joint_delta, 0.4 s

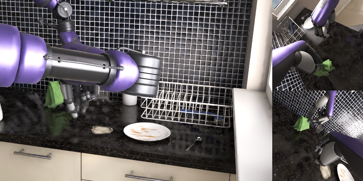R joints 80 1 -97 102 -148 67 -106, 607 283 67, 14 11 -98, 76 63 18, 23, tips 26 57 218, 41 106 219, 11 106 219, -17 71 115, -37 69 105. L joints -34 147 2 106 -25 34 125, 637 529 148, -23 32 -92, -50 77 39, 0, tips 26 -64 218, 42 -87 219, 12 -90 219, -18 -75 98, -39 -74 89. Torso joints 507. Camera -12 -1170 614, 52 81 -27, 85 -53 4

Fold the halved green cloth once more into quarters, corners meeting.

R501500501499502500499501t500500500i500501500m500500499r500500500l500500500 L427493626474299567715500t503474491i496510496m499511494r500500500l501500500 T499
